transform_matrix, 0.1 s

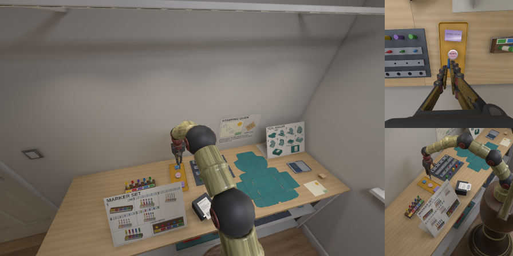R 742 9 176, 1 0 -100, 11 99 0, 7. Base. Camera 63 161 1016, 75 -28 -60, -35 -94 0
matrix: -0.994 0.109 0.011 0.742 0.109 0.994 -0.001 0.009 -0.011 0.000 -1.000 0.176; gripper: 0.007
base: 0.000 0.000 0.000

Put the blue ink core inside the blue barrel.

matrix: -0.994 0.109 0.010 0.742 0.109 0.994 0.005 0.063 -0.009 0.006 -1.000 0.182; gripper: 0.005
